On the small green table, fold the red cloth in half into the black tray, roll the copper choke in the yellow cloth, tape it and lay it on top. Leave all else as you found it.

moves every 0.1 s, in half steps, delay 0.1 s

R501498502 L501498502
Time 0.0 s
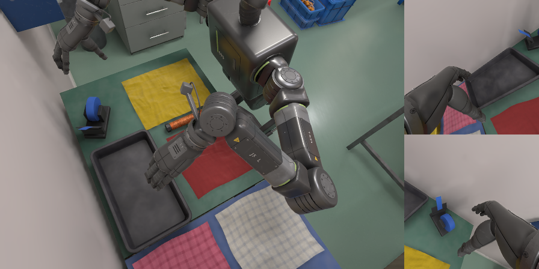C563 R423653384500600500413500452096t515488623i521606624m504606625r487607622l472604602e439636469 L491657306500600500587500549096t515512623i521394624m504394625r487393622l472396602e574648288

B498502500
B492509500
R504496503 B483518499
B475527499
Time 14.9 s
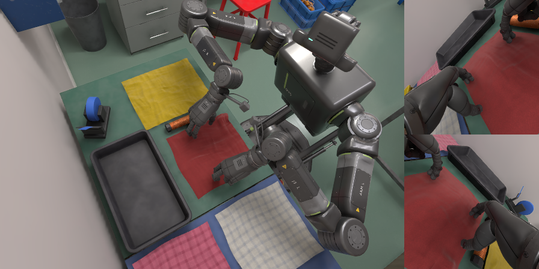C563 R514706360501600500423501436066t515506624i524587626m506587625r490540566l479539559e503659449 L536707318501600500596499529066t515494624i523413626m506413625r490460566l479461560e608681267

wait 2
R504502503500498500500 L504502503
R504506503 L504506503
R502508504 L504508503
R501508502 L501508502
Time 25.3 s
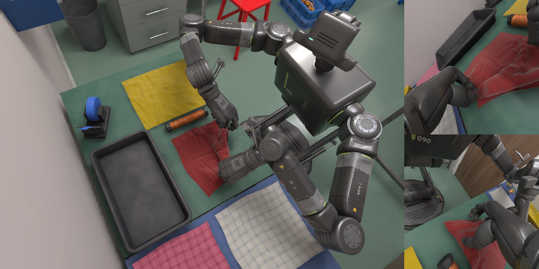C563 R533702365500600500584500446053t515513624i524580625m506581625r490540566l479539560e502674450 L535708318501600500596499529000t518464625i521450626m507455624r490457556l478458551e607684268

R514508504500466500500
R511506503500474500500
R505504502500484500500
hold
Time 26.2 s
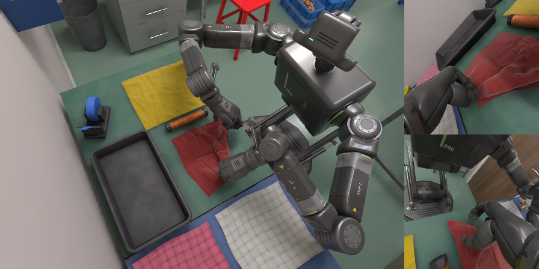C563 R535704366500600500594500467053t515513624i524580625m506581625r490540566l479539560e502675444 L535708318501600500596499529000t518464625i521450626m507455624r490457556l478458551e607684268

R481524494500530500500
R486528496500524500500
R492528498500516500500
R497526499
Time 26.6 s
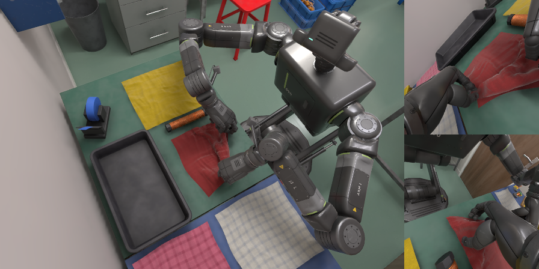C563 R532708365500600500587500451053t515513624i524580625m506581625r490540566l479539560e502677448 L535708318501600500596499529000t518464625i521450626m507455624r490457556l478458551e607684268

R500516500
R501510502
Rt500501500m500500501
hold
hold
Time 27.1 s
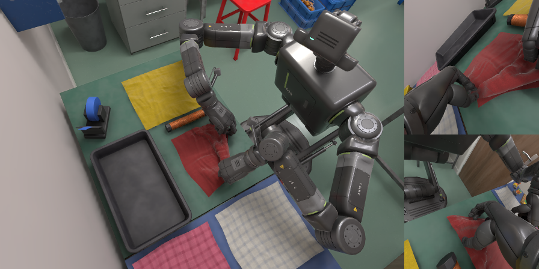C563 R532710364499600500586500449053t515512624i524580625m506580625r490540566l479539560e502678449 L535708318501600500596499529000t518464625i521450626m507455624r490457556l478458551e607684268

R503510501t500506500i500495500m500495501 L500498500
R506510499t500511500i500489500m500490501
R507510496t500508500i500488500m500489500
R507510496t500501500i500488500m500502500
R506510499t500502500i500497500m500499500e500498496
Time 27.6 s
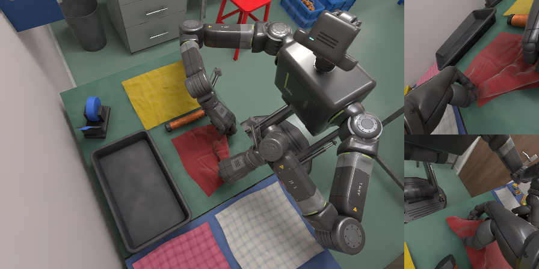C563 R533710364500600500586500449044t515514625i524569625m507575625r490540566l479539560e502678448 L535708318501600500596499529000t518464625i521450626m507455624r490457556l478458551e607684268

R508510498t501515498i499496499m499494499r500501498l500500499
R508510498t502528495i498492497m499488497r500500497l500500497
R510510497t503536491i498488496m499485496r500500497l501500497
R513510495t503534490i499488496m500488496r500500497
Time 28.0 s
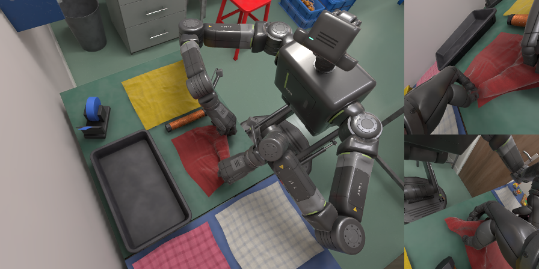C563 R533711363499600500586501448029t515521624i523562624m506567623r490540564l478539558e502677447 L535708318501600500596499529000t518464625i521450626m507455624r490457556l478458551e607684268

R515506494t502524492i499491498m500491498r500500497l501501498
R511502496t501511497i499492499m500493499r500500497l500500498
R510502497t502511497m500494500r500500497l500500498
Rt502514495i499491498m500494499r500500497l500500498
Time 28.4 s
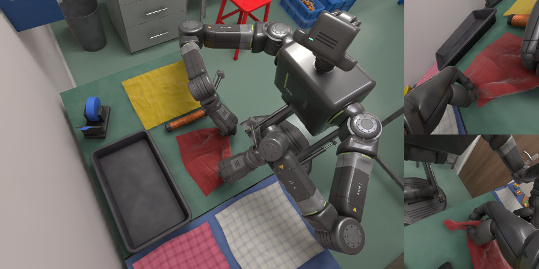C563 R535711362500600500586500448000t516541619i522554622m506556621r490540561l479540555e502678446 L535708318501600500596499529000t518464625i521450626m507455624r490457556l478458551e607683268

R506504499t502516494i499490497m500494498l500501498
Rt502515495m500494499r500501498l500501498
Rt502511497i499492498m500496500l500501498
Rt501507498i499495499m500498500r500501498
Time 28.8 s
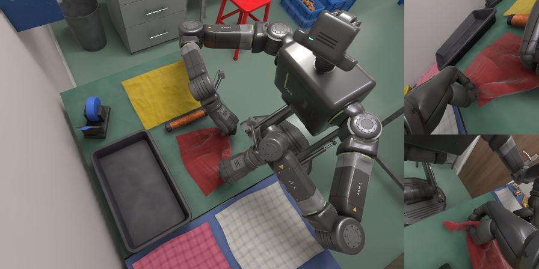C563 R535711362500600500586500448000t515541621i523552623m506553622r490540558l478541552e502678446 L535708318501600500596499529000t518464625i521450626m507455624r490457556l478458551e607683268

Rt501504500i500496500m500500501r500501499l500501499
Rt501501500i500498500m500501501
Rt501500501m500502502r499502500
Rt501509497i499495498m500497499r499501501l501500501
Rt503519492i498491496m499492496
Rt504524490i497488495m499490495
Rt504524489r500501499l500500499
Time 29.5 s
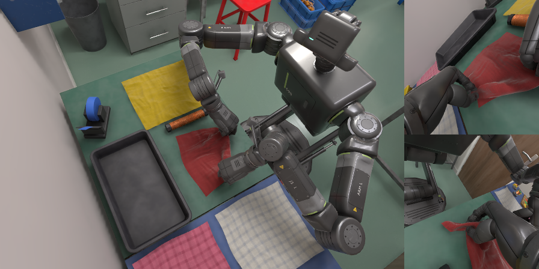C563 R536711362500600500586500448000t515539622i523551624m506552623r490542557l479542552e502678446 L535708318501600500596499529000t518464625i521450626m507455624r490457556l478458551e607684268

Rt504524489i498487494
Rt504525489i498486494m499491495
Rm499490495r500500499
hold
Rt505525488i496487494
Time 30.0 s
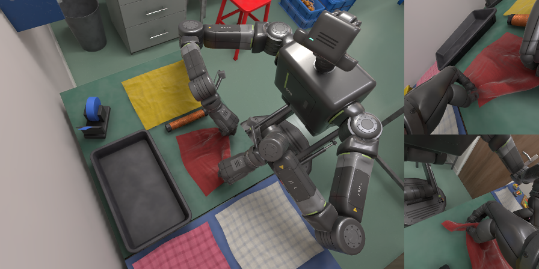C563 R536711362500600500586500449000t514540622i524549624m505551623r490543556l478542551e502678446 L535708318501600500596499529000t518464625i521450626m507455624r490457556l478458551e607684268

hold
Ri499486494
R501506502 L501498502500498500500
R505498513 L501498511500494500500
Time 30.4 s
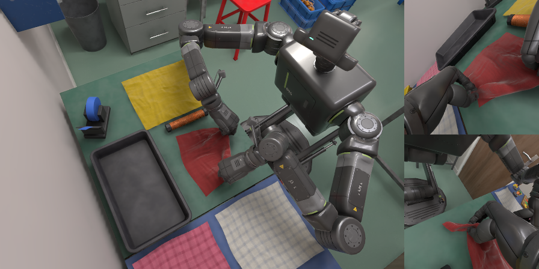C563 R536711362500600500586500449000t511540622i518550625m503551623r490543556l478542551e502678446 L535708318501600500596499529000t518464625i521450626m507455624r490457556l478458551e607684268

R510488527t506526488i500485493 L503496519500488500500
R514478538m502490494 L504496528500486500500
R516472542 L506494531500484500500
R514474542m500489494 L506496531500484500500e465486515
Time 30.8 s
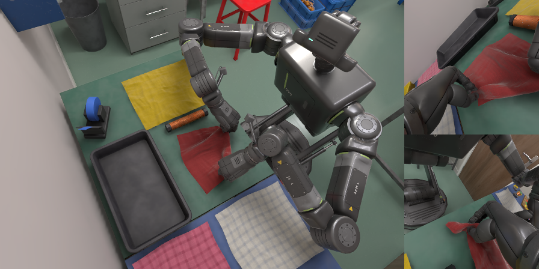C563 R537709366500600500586500449000t512540622i518550625m505552623r490543556l478542551e502677449 L535708321501600501593499536000t518464625i521450626m507455624r490457556l478458551e603683269

R513476541t506527488 L506498531498484501500e465478515
R512478539 L505498529498484501500e467476515
R511482533 L504498525500488500500e474482514
R507490521i502484493 L503498514500492500500
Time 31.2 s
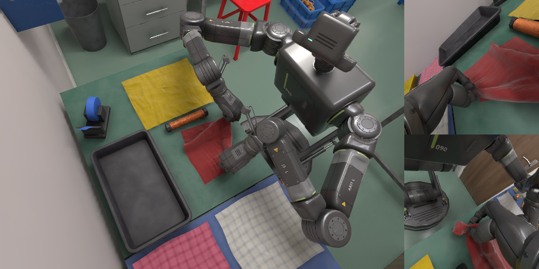C563 R540704374500600500586500449000t511539623i517550625m505552624r490543556l478542551e503675456 L535708327500600500589500545000t518464625i521450626m507455624r490457556l478458551e596680272

L503500505
hold
hold
Rt506527487m500487493
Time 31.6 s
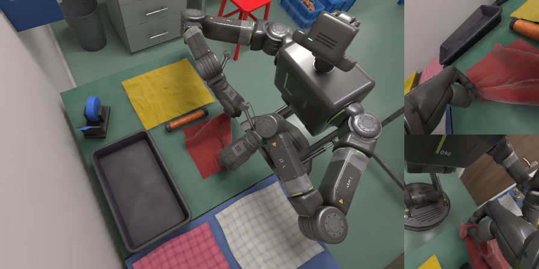C563 R540703377500600500586500449000t512540623i521549625m505552624r490543556l478542551e504675459 L536708329500600500587500549000t518464625i521450626m507455624r490457556l478458551e594679273

R503496501
R503492501m501488494
R502488499
R500486500
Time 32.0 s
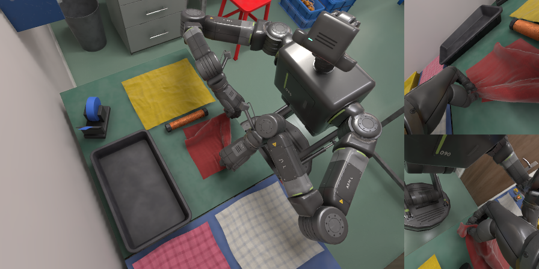C563 R540703377500600500586500449000t512540623i521549625m502551623r490543556l478542551e504675458 L536708329500600500587500548000t518464625i521450626m507455624r490457556l478458551e594679273

R501486502
R503488501
R503490501
hold
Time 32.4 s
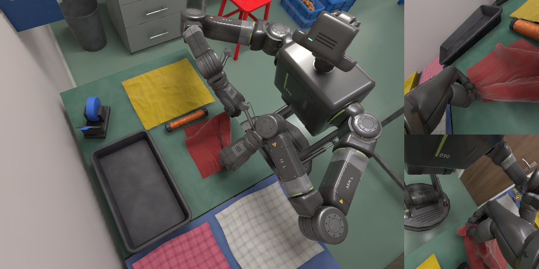C563 R540701376500600500586500449000t512540623i521549625m502550623r490543556l478542551e504674458 L536708329500600500587500548000t518464625i521450626m507455624r490457556l478458551e594679273

hold
hold
hold
R503494501e500490500
R503490501
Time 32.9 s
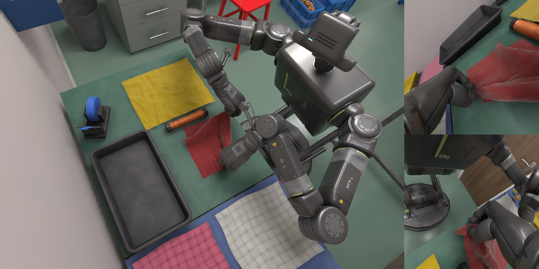C563 R540700376500600500586500449000t512540623i521549625m502550623r490543556l478542551e504673458 L536708329500600500587500548000t518464625i521450626m507455624r490457556l478458551e594679273

R501486502
R501488502
hold
R503494501
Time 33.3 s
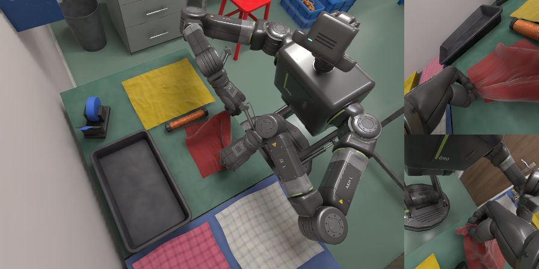C563 R540698377500600500586500449000t512540623i521549625m502550623r490543556l478542551e504672458 L536708329500600500587500548000t518464625i521450626m507455624r490457556l478458551e594679273

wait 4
R503494501
R503490501
R503486501
R503484501
hold
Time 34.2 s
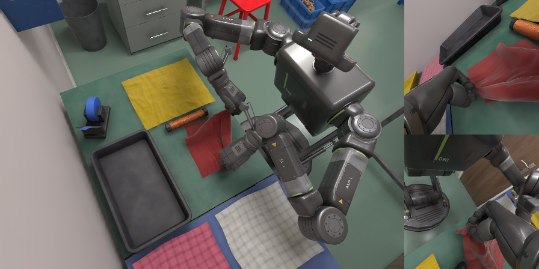C563 R540697377500600500586500449000t511540623i521549625m502551623r490543556l478542551e503671458 L536708329500600500587500548000t518464625i521450626m507455624r490457556l478458551e594679273

hold
hold
R502492499
R502488499
R501482502
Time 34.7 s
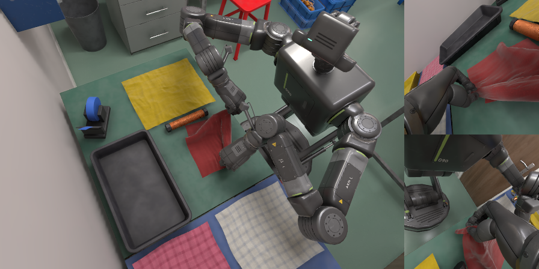C563 R540696376500600500586500449000t511540623i521549625m502551623r490543556l478542551e503671458 L536708329500600500587500548000t518464625i521450626m507455624r490457556l478458551e594679273

R503480501
R503482501
hold
hold
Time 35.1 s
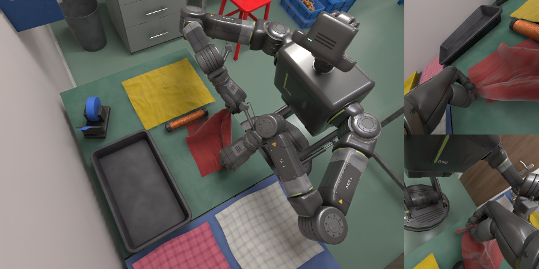C563 R540695376500600500586500449000t511540623i521550625m502551624r490543556l478542551e503670457 L536708329500600500587500548000t518464625i521450626m507455624r490457556l478458551e594679273

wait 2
R503488501
R503484501
R503478501
R503476501
R504478500
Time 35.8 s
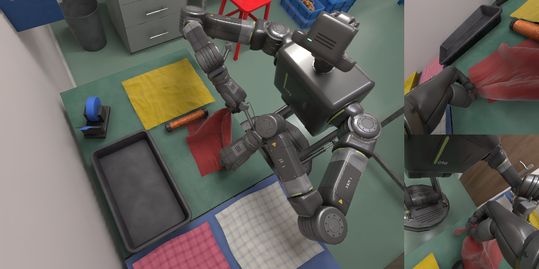C563 R540694377500600500586500449000t512540623i521550625m502550623r490543556l478542551e503670457 L536708329500600500587500548000t518464625i521450626m507455624r490457556l478458551e594679273

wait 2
Rt507527487
R503484501
hold
R503482501 L504498503e502494499
